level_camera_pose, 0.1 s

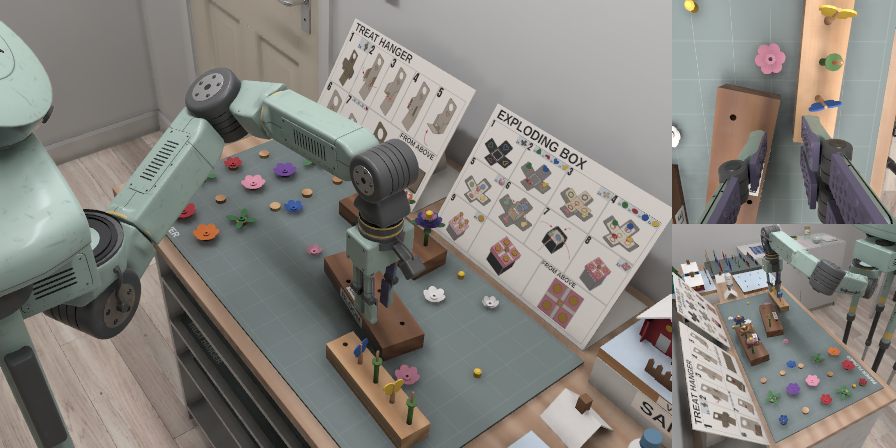R 70 816 780, 1 100 0, -81 1 -58, 27. Base. Camera 955, 1 65 76, 100 -1 0
R517704445501600500419501442027 B500500500

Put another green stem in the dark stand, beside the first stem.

R517703432500600500419500442027
